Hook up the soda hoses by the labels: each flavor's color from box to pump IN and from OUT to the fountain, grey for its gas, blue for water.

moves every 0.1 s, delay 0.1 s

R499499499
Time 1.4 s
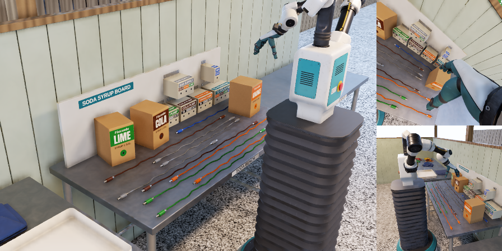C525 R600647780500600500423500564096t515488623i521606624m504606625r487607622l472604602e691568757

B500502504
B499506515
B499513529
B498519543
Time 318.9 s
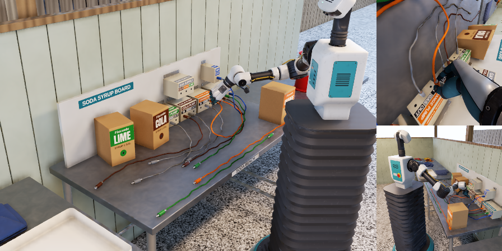C525 R538724808465570562440534427003t514535624i517559626m507545563r490543556l478542551e645665786

R513517536t502511497
R508525528t502512496
R504526518t503514496i503485495
R502521512t502517494i503482493
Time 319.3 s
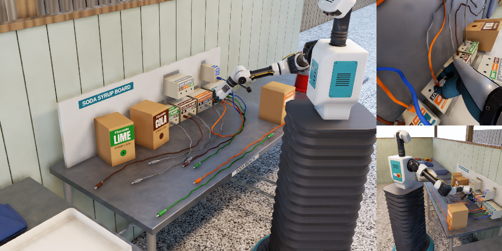C525 R544733826464570562440534427003t514534624i516559626m507545563r490543556l478542551e644665786

R501515508t502515495i503484494
R500510504t501512496i502486495
R500504501
R501500500
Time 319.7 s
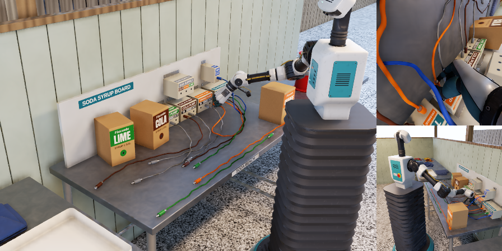C525 R544739829464570562441534427003t514534624i516559626m507545563r490543556l478542551e641670783

hold
hold
R500498498
hold
R499498498501500502500
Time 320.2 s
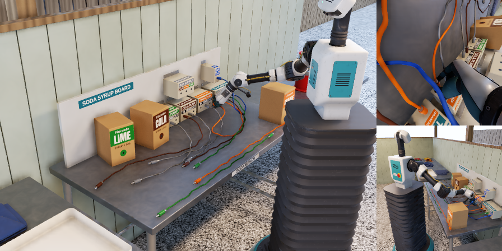C525 R544740829465570562441534427003t514534624i516559626m507545563r490543556l478542551e641670783

R496498499503499504500
R495499499503499503500
R496499500502499502500
R497498501
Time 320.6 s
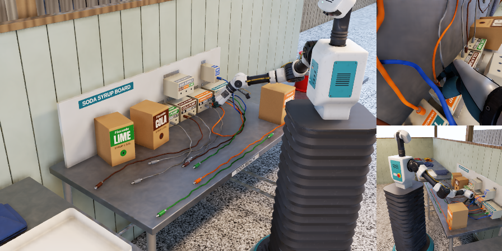C525 R542740830461567564440534428003t514534624i516559626m507545563r490543556l478542551e641671783

R498498501
R498498500
R498498500
R498498500
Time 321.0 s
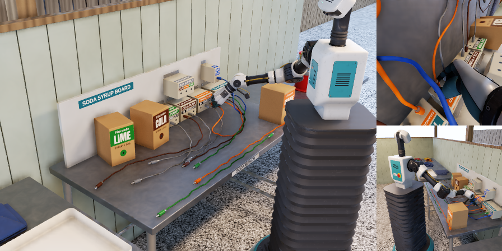C525 R541740831461566564440534428003t515534624i516559626m507545563r490543556l478542551e639672782

R498498501
Rt501515495i503483494
Rt501518493i504481492
Rt501521492i504478491
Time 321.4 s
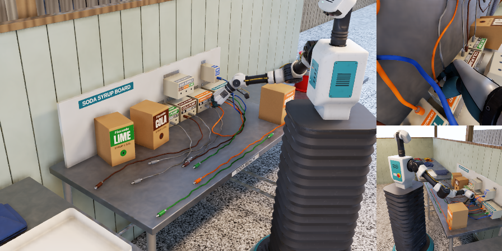C525 R541740831461566564440534428003t515534624i517559626m507545563r490543556l478542551e638672781

Rt502523491i504475489
Rt502526489i502473487
Rt503527489i502471486
Rt503525490i505474488
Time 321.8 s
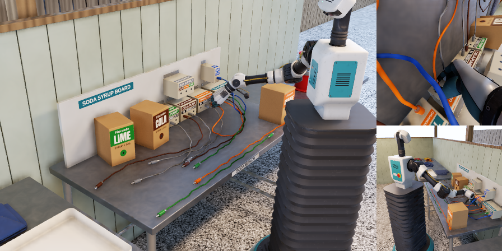C525 R540740831461566564440534428002t514534624i516559625m507545563r490543556l478542551e638672781

Rt503522491i505477490
R502498497i504477490
R504498495t502514496i503485495
R504498495t501512496i502487495
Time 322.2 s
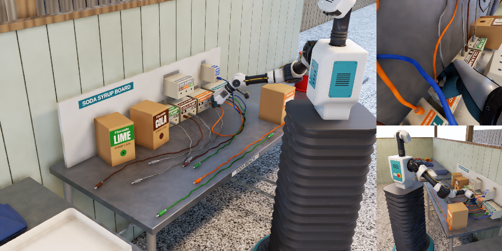C525 R541740830461566564440534428003t515534624i517559626m507545563r490543556l478542551e639672782

R503498497
hold
hold
hold
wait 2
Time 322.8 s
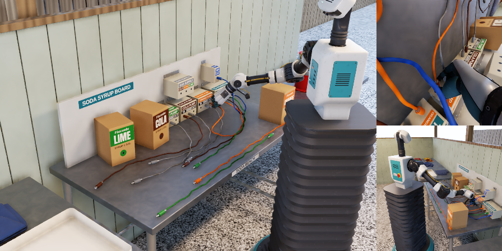C525 R542740830461566564440534428003t515534624i516559625m507545563r490543556l478542551e640672782

R500497499
hold
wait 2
R501500500
R502501501
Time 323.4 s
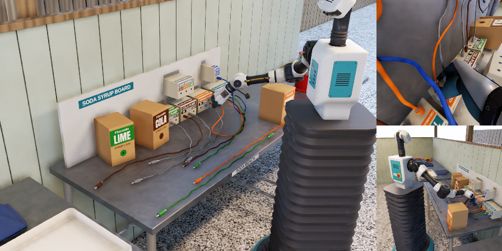C525 R542740830461566564440534428003t515534624i516560625m507545563r490543556l478542551e640672782

R501501501
R499499501
R498498501
R498498501
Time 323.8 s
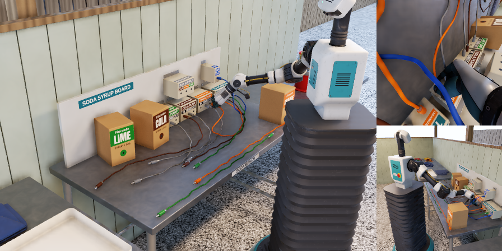C525 R541741831461566564440534428003t515534624i516559625m507545563r490543556l478542551e639672782

Rt501515495i503483494
Rt501518494i503480493
Rt501520492i504478491
Rt502523491i505475489
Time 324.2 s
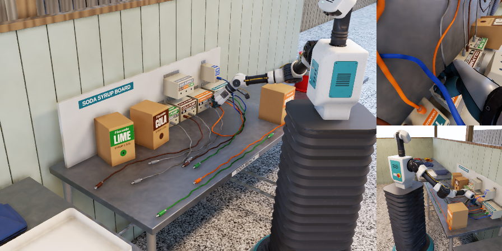C525 R541741832461566564440534428003t515534624i516559626m507545563r490543556l478542551e638672781

Rt503527488i506471486
R501497498t502527488
R503497496
Rt502524490i505474488
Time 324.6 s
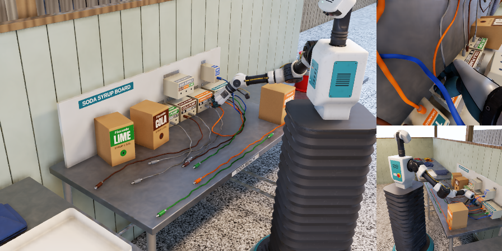C525 R542740831461566564440534428002t515535623i516559625m507545563r490543556l478542551e640672782

Rt501515495i503482493
Rt501511496i503486495
hold
Ri502486495
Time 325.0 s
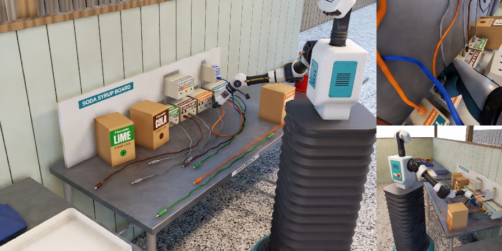C525 R542740831461566564440534428003t515534624i516559626m507545563r490543556l478542551e640672782

R500498498
R499498498
R498497499
R498497500
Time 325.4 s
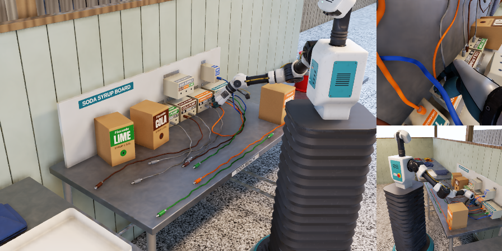C525 R542740831461566564440534428003t514534623i516559626m507545563r490543556l478542551e639672782

R498498500
R498499500
Rt501514496i503485495
Rt500517495i503482493
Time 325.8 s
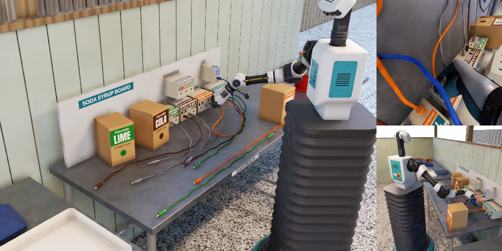C525 R541740831461566564440534428003t515534623i516559626m507545563r490543556l478542551e638672781

Rt501519493i504479491
Rt501522492i504476490
Rt502526489i505473487
R501498497t502527488i504471486
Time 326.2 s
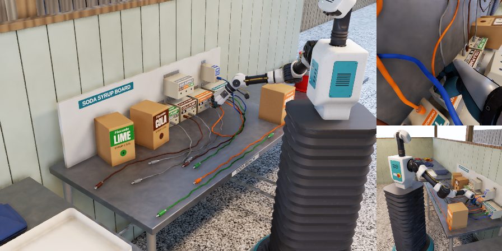C525 R541740831461566564440534428003t515534624i516559626m507545563r490543556l478542551e638672781

R503497496
R504498495t502524490i505474488
R505498495t501515495i503482493
Rt501511497i502486495
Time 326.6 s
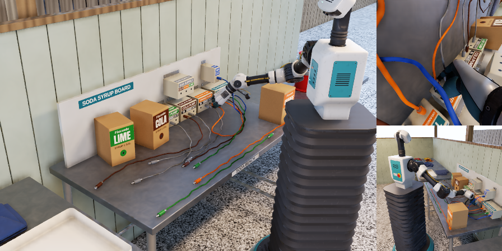C525 R542740830461566564440534428003t514535623i516559626m507545563r490543556l478542551e641671782

hold
hold
R499497500498501497500
R497496501495501493500
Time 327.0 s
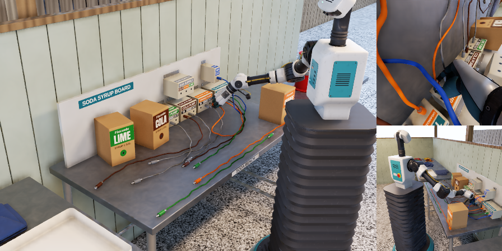C525 R543740830461567564440534428004t514533624i516559626m507545563r490543556l478542551e641671782

R497496501493501492500
R497496500494501493500t502514495i503485495
R498497500496501495500t501513496i502487496
R498497500i502487495
